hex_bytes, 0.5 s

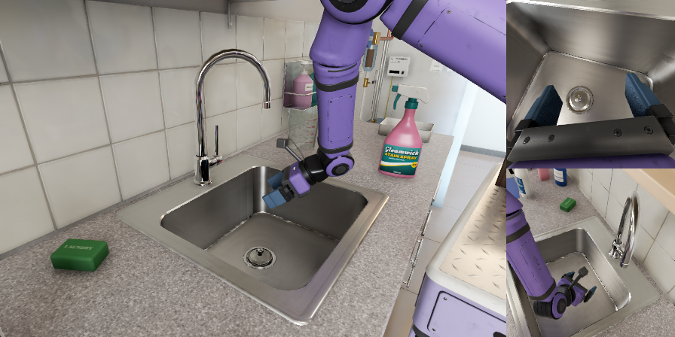R 56 382 712, -80 59 13, 17 1 99, 94. Camera 1298, 0 40 91, 100 -1 0

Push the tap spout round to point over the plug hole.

B97B284848C883E772009
